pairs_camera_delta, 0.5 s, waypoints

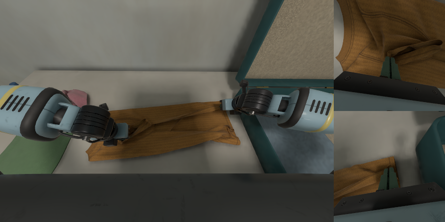R 294 -27 581, -3 2 100, 100 -6 3, 2. L -194 114 474, -2 41 91, 99 -8 6, 2. Base. Head 0 54. Camera 492, 0 -58 -81

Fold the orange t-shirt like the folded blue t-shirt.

R: position x=+0 y=+1 z=+0 grip=+28 | L: position x=+0 y=+4 z=-1 rotation rx=-0.4 ry=+0.1 rz=-0.1 grip=+28 | base forward=+0 left=+0 turn_left=+0.0
